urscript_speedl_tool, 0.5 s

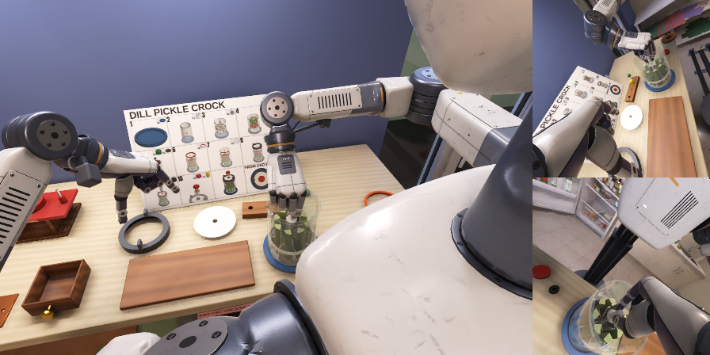R 48 470 460, -1 100 0, 19 0 -98, 0, tips 15 36 124, 16 57 125, 6 44 68, -10 40 59, -21 40 54. L -245 404 424, 0 100 1, -70 0 -71, 71, tips 16 12 123, 15 -105 124, 6 -44 74, -10 -40 66, -21 -39 60. Base. Camera 621, -1 63 78, 100 2 0

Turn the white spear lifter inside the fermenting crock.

speedl(in_tool([0.007, -0.003, -0.004, 0.00, 0.00, 0.15]), a=5) # right
rq_move(255) # right
set_thumb([0.000, 0.000, 0.000]) # right
set_index([0.000, 0.000, 0.000]) # right
set_middle([0.000, 0.000, -0.006]) # right
set_ring([-0.002, 0.002, -0.002]) # right
set_little([-0.001, 0.003, -0.006]) # right
speedl(in_tool([0.000, 0.000, 0.000, 0.00, 0.00, 0.00]), a=5) # left
rq_move(66) # left
set_thumb([0.000, 0.000, 0.000]) # left
set_index([0.000, 0.000, 0.000]) # left
set_middle([0.000, 0.000, 0.000]) # left
set_ring([0.000, 0.000, 0.000]) # left
set_little([0.000, 0.000, 0.000]) # left
set_base([0.000, 0.000, 0.000])
